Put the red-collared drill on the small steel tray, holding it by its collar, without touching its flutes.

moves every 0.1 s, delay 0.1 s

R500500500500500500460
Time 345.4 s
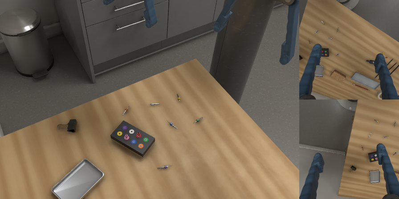C551 R488620413500600499576500436124e436576474 L548603366500600500577500436124e622553330

R500504492500502500460
R501509480500506500460
R502517465500511500500
R503523453500514500500
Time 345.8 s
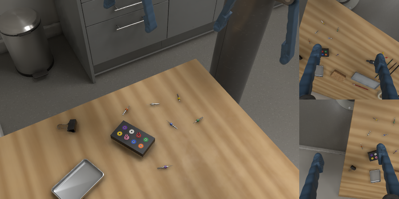C551 R488622407500600500572500431108e437577469 L548603366500600500577500436124e622553330

R503528445500516500460
R504531442499517500460e520522457
R504533442499518501460e522525459
R504535443499518501460
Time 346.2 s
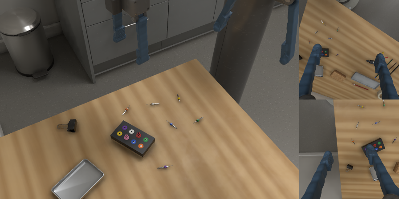C551 R490633387500600501556501417055e444584454 L548603366500600500577500436124e622553330

R503538445499518501461
R503541447499518500500
R503545452498518500500e525522471
R503549458498518501500e525522475
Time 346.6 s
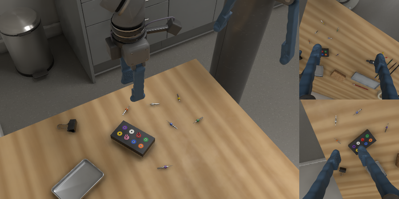C551 R491647368501600502536501407020e454592441 L548603366500600500577500436124e622553330

R502548468498516501500e520518482
R501542480498513501500e514518490
R500530490498509500500
hold
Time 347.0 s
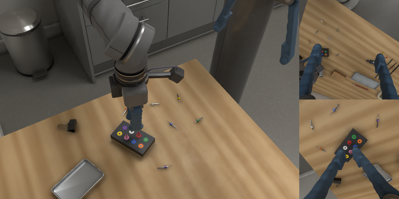C551 R491662359500600501520501402016e460598436 L548603366500600500577500436124e622553330

hold
hold
R500501500
R500506500
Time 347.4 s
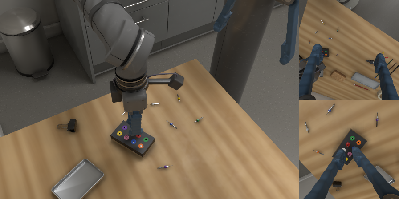C551 R491664359500600500519500402016e460599436 L548603366500600500577500436124e622553330

R501512501500500501500
R501517502
R501519502
R500517501
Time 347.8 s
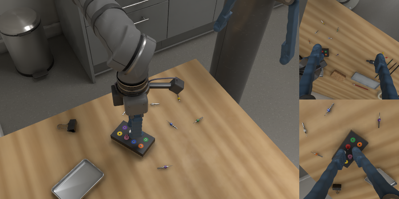C551 R492669359500600500519500402016e461602436 L548603366500600500577500436124e622553330

R500514500
R500511500
R500508500
R500505500
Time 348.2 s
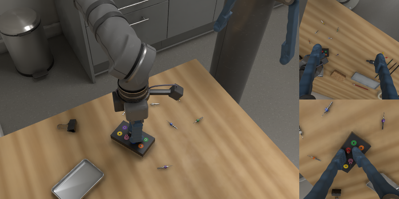C551 R492673359500600500519500402016e461604437 L548603366500600500577500436124e622553330

hold
hold
R500500500499500500491
hold
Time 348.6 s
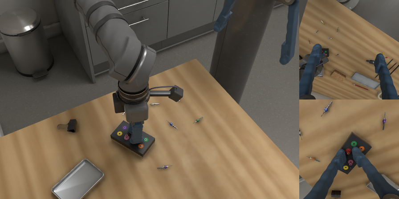C551 R492674359500600500519500402016e461605437 L548603366500600500577500436124e622553330

hold
hold
hold
hold
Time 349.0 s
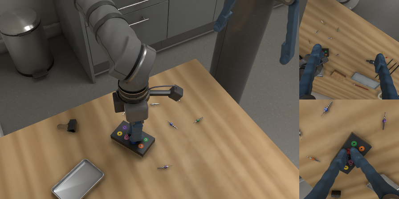C551 R492674359500600499519499402006e461605437 L548603366500600500577500436124e622553330

R500499500
R500497500
R500493500
R500489500
R499485500
R499481500
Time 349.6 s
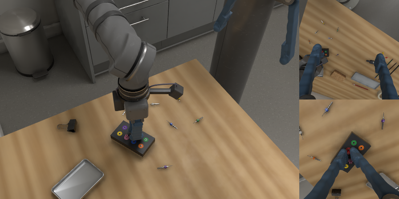C551 R492671359499600499519499402006e460603437 L548603366500600500577500436124e622553330

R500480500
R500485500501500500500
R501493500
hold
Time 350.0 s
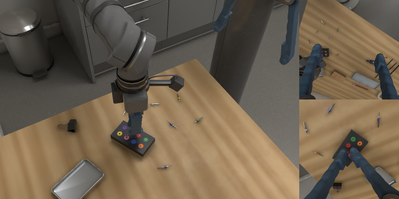C551 R491665359499600499519500402006e460599436 L548603366500600500577500436124e622553330

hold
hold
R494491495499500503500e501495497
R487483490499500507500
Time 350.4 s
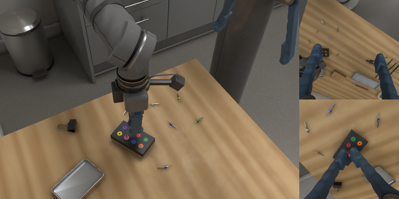C551 R491665359499600500519500402006e460599436 L548603366500600500577500436124e622553330

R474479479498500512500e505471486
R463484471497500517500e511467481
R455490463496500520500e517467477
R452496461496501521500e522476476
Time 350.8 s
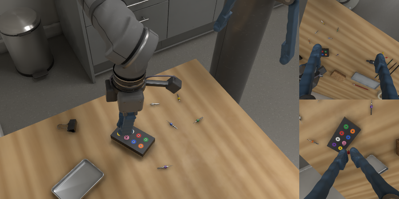C551 R482659351484599497519500402006e463588430 L548603366500600500577500436124e622553330

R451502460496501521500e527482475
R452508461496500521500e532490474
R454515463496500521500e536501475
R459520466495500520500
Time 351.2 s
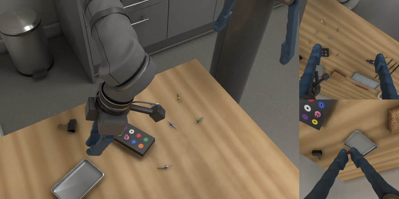C551 R464660338460591494518501402006e475584420 L548603366500600500577500436124e622553330

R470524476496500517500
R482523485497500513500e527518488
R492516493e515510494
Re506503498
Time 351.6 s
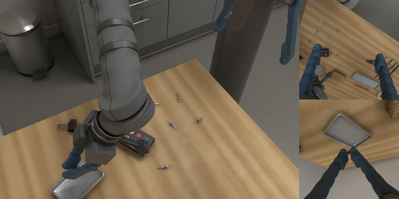C551 R454667329443582491517501401006e486590415 L548603366500600500577500436124e622553330

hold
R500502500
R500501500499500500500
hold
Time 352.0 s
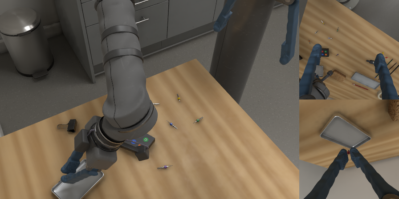C551 R454669329442581490517500401006e486590415 L548603366500600500577500436124e622553330

hold
hold
R501505500
R502509501
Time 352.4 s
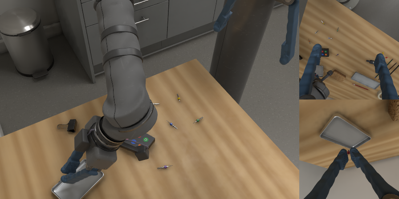C551 R454669329442581490517500401006e485591415 L548603366500600500577500436124e622553330

R503513501
R502513501
R501512501
R501510501
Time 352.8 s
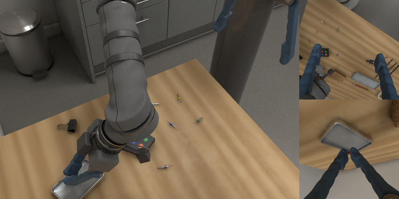C551 R455673329442581490517500401006e487593415 L548603366500600500577500436124e622553330

R501508500
R502506500
R502505500
R503504500
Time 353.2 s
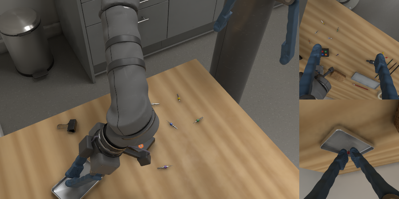C551 R455676330442581490517500401006e488595415 L548603366500600500577500436124e622553330

hold
hold
hold
R500500500501500500510
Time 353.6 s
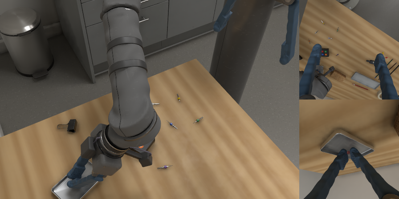C551 R456677330442581490517500401006e488595415 L548603366500600500577500436124e622553330

hold
hold
hold
R500499500
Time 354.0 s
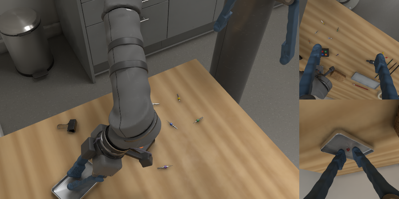C551 R456677330442581490517501401016e489596414 L548603366500600500577500436124e622553330

R500493500
R500485500500500500540
R502474501500500500540
R506464501500500500528
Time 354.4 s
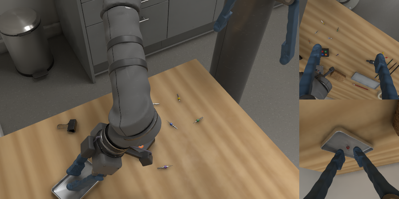C551 R456674330442581490517500402045e487592415 L548603366500600500577500436124e622553330

R512456502
R517452503
R523454504
R527458505
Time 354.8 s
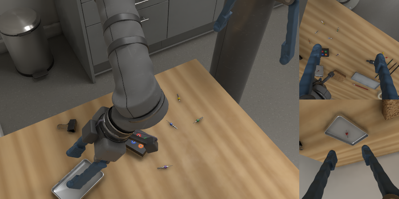C551 R460658330442581490518500402060e482579415 L548603366500600500577500436124e622553330

R527466505
R524475505
R515486503
hold
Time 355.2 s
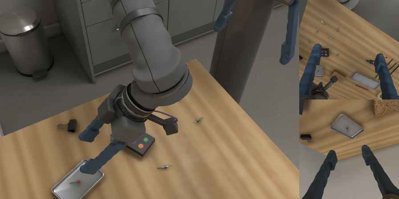C551 R469646332442581490518500402060e483571415 L548603366500600500577500436124e622553330

R502499500
hold
hold
R500500500
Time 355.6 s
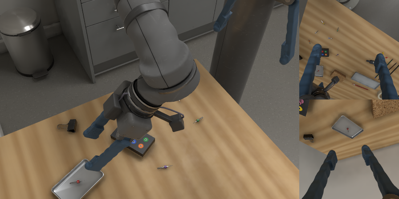C551 R471646332442581490517500401060e483571415 L548603366500600500577500436124e622553330

hold
hold
hold
hold
